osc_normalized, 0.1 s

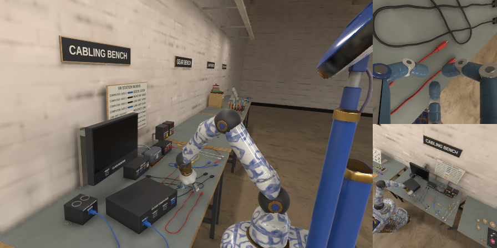R 455 -249 72, -1 -55 -84, -87 -40 27, 24, tips 0 -20 133, 17 10 133, -17 10 133. Base. Camera 151 828 702, 30 -92 -24, -95 -32 6

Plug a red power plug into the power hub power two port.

[-0.007, -0.018, -0.043, -0.001, 0.000, -0.027, 0.66, 0.000, 0.000, 0.000, 0.000, 0.000, 0.000, 0.000, 0.000, 0.000, 0.000, 0.000, 0.000]
